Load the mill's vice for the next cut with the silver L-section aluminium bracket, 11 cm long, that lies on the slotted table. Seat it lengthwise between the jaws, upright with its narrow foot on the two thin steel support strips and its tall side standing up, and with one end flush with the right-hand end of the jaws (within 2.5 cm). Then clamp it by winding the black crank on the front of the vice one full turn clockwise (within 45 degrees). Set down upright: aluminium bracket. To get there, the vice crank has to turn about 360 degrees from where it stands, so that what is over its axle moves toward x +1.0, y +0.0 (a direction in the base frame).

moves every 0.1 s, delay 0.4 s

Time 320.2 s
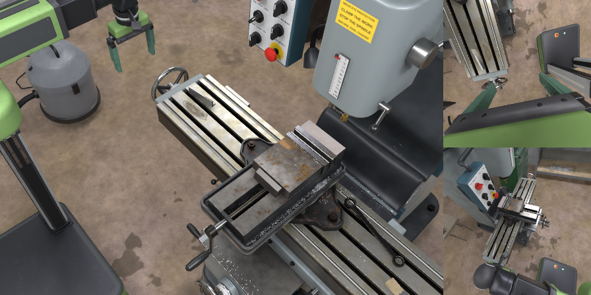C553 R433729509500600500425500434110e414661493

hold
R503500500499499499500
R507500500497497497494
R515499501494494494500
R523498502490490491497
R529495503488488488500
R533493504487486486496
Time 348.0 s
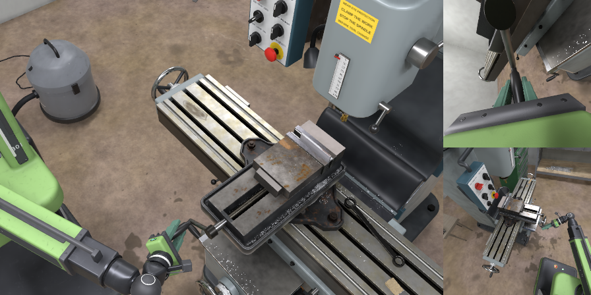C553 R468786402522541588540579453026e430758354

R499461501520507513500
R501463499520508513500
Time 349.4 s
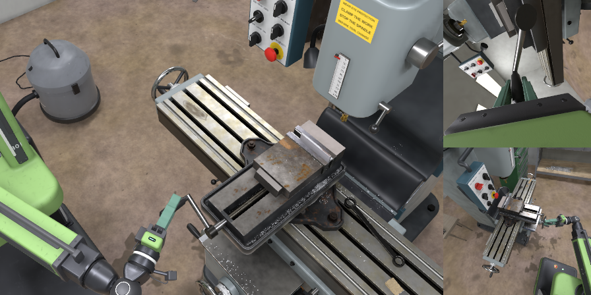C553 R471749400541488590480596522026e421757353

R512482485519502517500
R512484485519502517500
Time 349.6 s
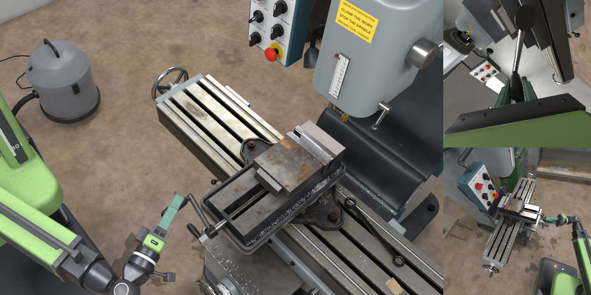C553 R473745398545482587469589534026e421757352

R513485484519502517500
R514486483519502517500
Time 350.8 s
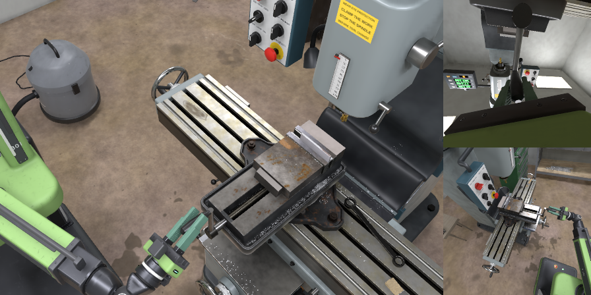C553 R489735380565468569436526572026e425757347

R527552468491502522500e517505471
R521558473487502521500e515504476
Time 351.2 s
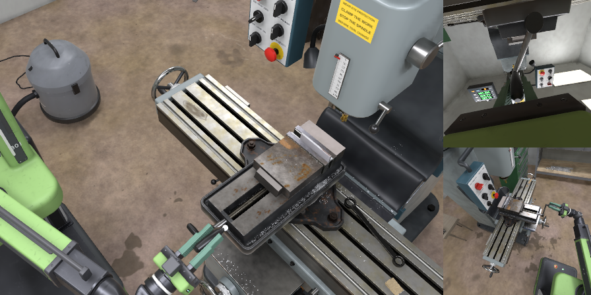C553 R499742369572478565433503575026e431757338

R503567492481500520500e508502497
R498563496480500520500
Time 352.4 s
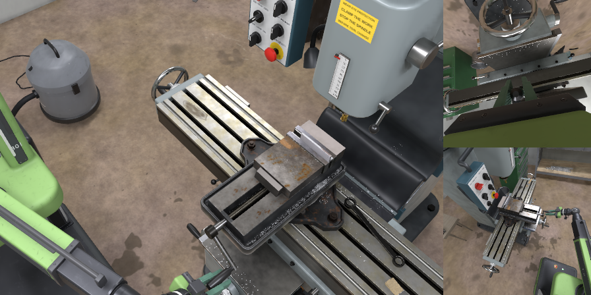C553 R499797366561559552436498577026e436756344

R481505522e486504525
R489506516498499501505e492502515
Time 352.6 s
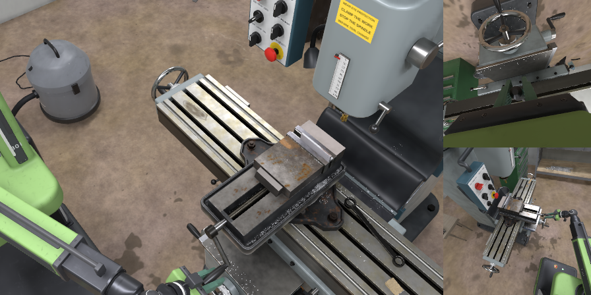C553 R495801370556566550435498576026e434756351

R493500509498499500500
Re497504508
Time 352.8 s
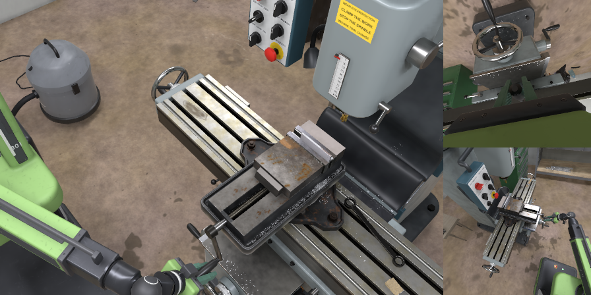C553 R490804375553571547435499576026e431757357

Re499502506
Re499504505
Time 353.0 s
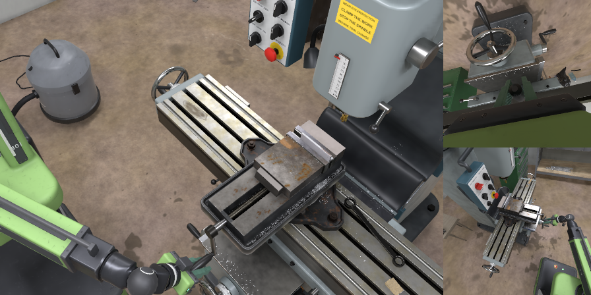C553 R487805378552572546435498576026e429757359

Re500505504
Re499505505
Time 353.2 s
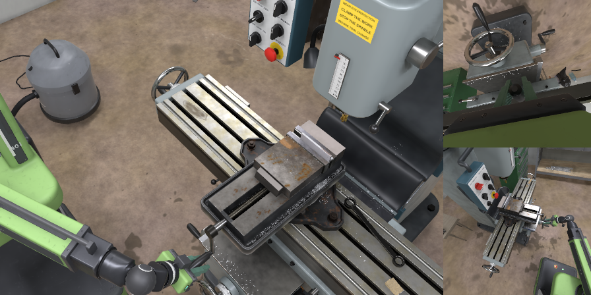C553 R487805379553572546435499576026e429756359

Re499505505
Re499505505
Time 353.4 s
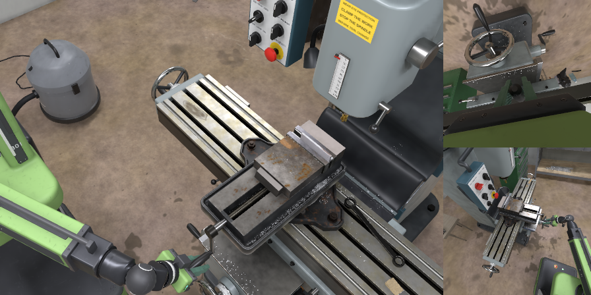C553 R487805379552572545435499576026e429756360

Re499505505
Re499505505
Re499505505
Re499505505
Re499505505
Re499505505
R498504506499499500528e500505504
R500504504e502505502
R503505497e503505498
R502501492500499499500
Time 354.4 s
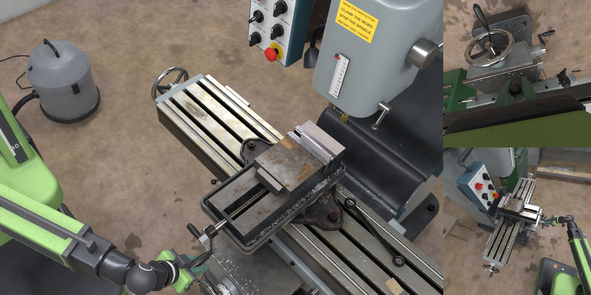C553 R487805379552572545435499576026e429756360

R495496490502499497500
R486490486504500495500
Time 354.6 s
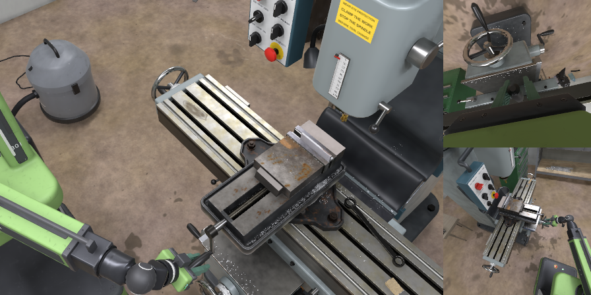C553 R486806380552572546435499576054e429757360

R477484479506500492519
R469478473508500490500
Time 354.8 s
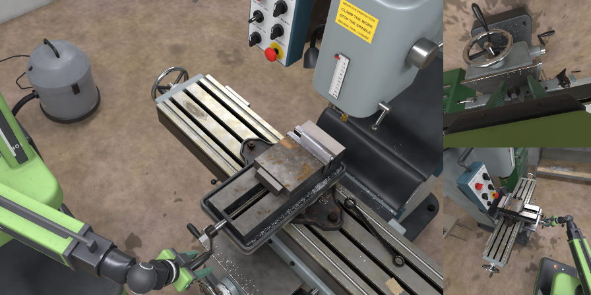C553 R487806379552572546435499576054e430757359

R465474469509500489540
R464474469509500490533
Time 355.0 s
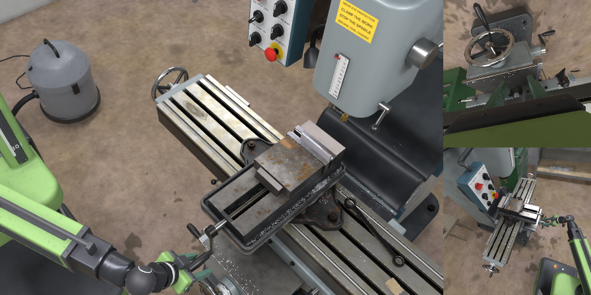C553 R485805377553570547434499575054e427758357

R467475471508500491525
R474481478506500493500
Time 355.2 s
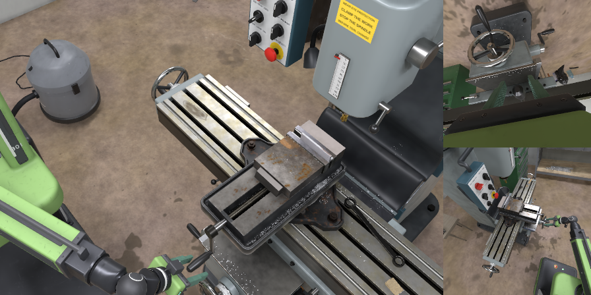C553 R481801373557565550434500576071e421758352

R483487485504500495500
hold
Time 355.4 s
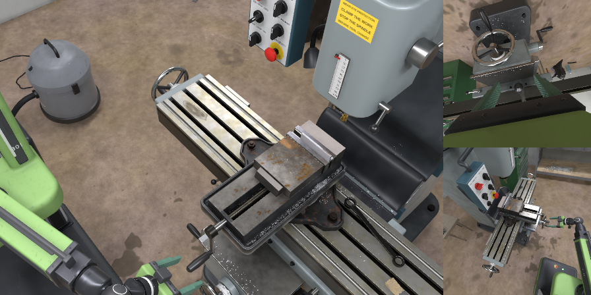C553 R473796367562557554435500576107e413758347

hold
hold
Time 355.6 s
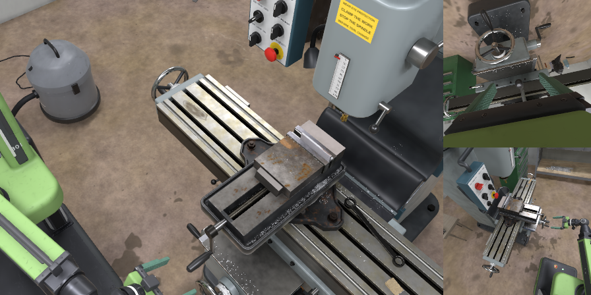C553 R470793363564554555435500576110e408757342

hold
hold
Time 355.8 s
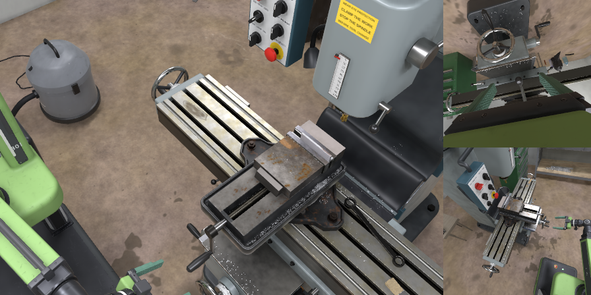C553 R468792362565552556435500576110e406757341

hold
hold
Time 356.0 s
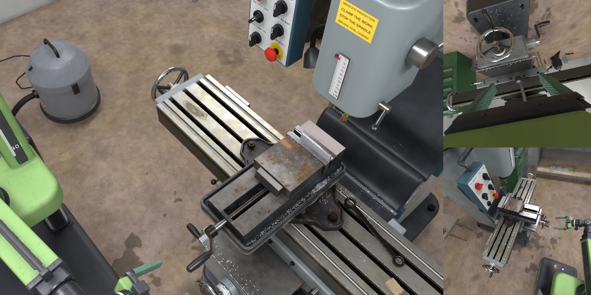C553 R468792362565552556435500576110e405757340

hold
hold
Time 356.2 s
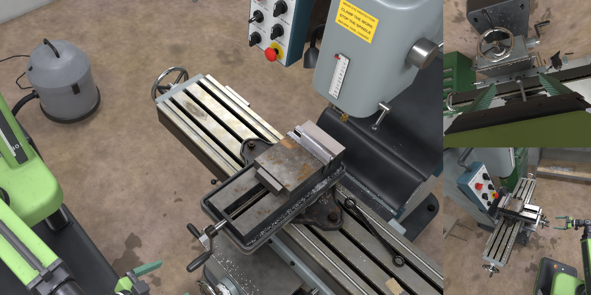C553 R468792362565552556435500576110e405757340

hold
hold
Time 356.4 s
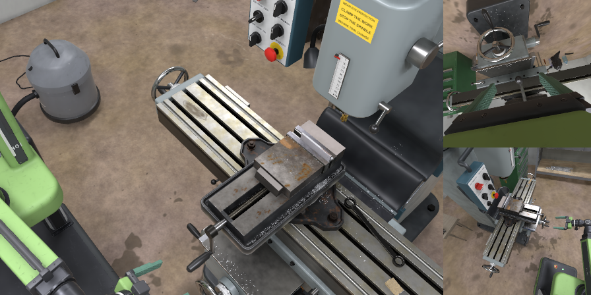C553 R468792362565552556435500576110e405757340

hold
hold
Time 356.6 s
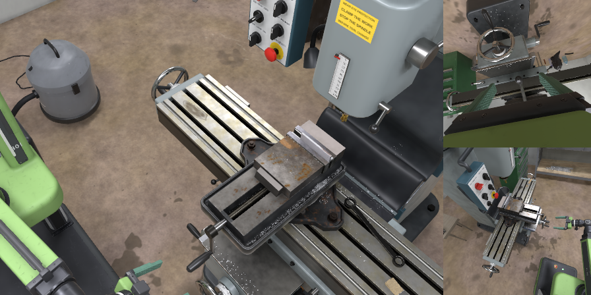C553 R468792362565552556435500576110e405757340

done
